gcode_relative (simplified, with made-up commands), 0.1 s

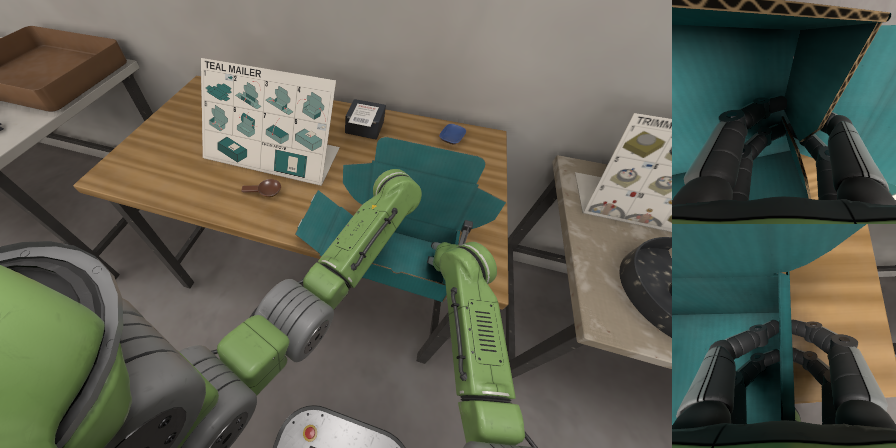R 587 -123 804, 61 -4 -79, -2 -100 3, 6, tips 19 -10 144, 18 11 144, -18 11 144, -18 -11 141. L 558 105 796, 8 25 -96, 2 97 26, 0, tips 18 9 147, 18 -4 144, -18 -4 144, -18 10 147. Base. Camera 98 23 1501, 57 19 -80, 31 -95 0

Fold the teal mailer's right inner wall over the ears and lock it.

T1 G91 G1 X-0.5 Y0.2 Z0.6 A-0.1 B-1.0 C0.2 S0.0
T1 M100 (thumb) 0.0 1.2 -0.5
T1 M100 (index) 0.0 -1.6 -0.6
T1 M100 (middle) 0.0 -1.5 -0.7
T1 M100 (ring) 0.0 1.1 -0.6
